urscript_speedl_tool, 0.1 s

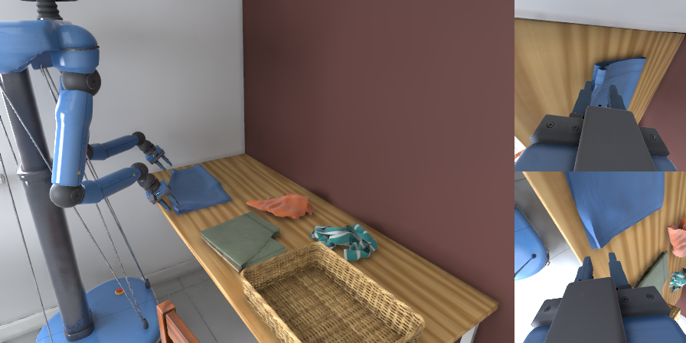R -373 748 1364, 47 84 25, 80 -53 28, 32. L -502 744 1813, 53 80 27, 74 -59 32, 32. Base. Camera 805, 0 39 92, 100 0 0

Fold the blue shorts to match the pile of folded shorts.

speedl(in_tool([-0.024, 0.030, -0.022, 0.23, -0.05, 0.45]), a=5) # right
rq_move(169) # right
speedl(in_tool([-0.015, 0.042, -0.032, 0.30, -0.10, 0.56]), a=5) # left
rq_move(169) # left
set_base([0.000, 0.000, 0.00])
